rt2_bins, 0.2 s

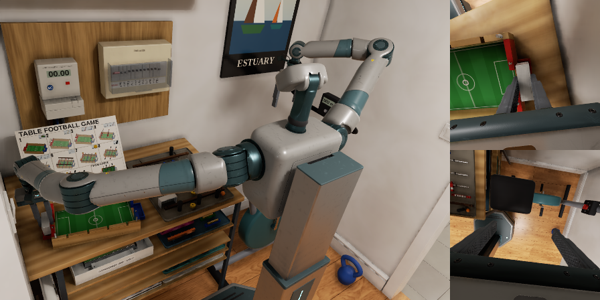R 461 -386 1251, 0 0 -100, 0 -100 0, 128. L 518 719 893, -1 -7 -100, 17 98 -7, 26. Base. Camera -569 806 1903, 65 -54 -53, -57 -81 14

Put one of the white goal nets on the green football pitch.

0 128 128 128 128 128 128 0 128 128 122 127 127 128 254 128 128 128
